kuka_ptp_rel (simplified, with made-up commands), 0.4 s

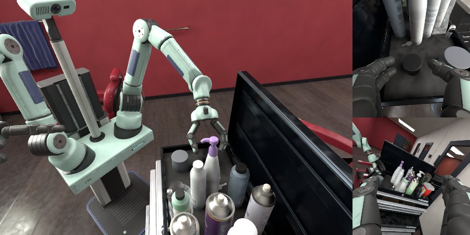R joints 55 -36 6 136 49 98 -80, 396 -265 1387, 80 60 -7, 57 -71 41, 152, tips 0 -92 177, 15 90 178, -15 90 178. L joints -27 14 -40 117 48 39 -24, 624 206 1125, 54 -51 -67, -68 -73 0, 82, tips 0 54 177, 15 -51 178, -15 -51 178. Torso joints 535. Camera 926 -263 1682, -58 57 -58, 73 68 -7

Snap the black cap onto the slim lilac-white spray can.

L: PTP_REL {A1 2.33, A2 2.55, A3 2.14, A4 0.60, A5 5.69, A6 -1.05, A7 -5.03}
L: GRIP(67.0)
L: SET_thumb({thumb_x 0.0, thumb_y -5.2, thumb_z 0.0})
L: SET_index({index_x 0.0, index_y 5.4, index_z 0.0})
L: SET_middle({middle_x 0.0, middle_y 5.4, middle_z 0.0})
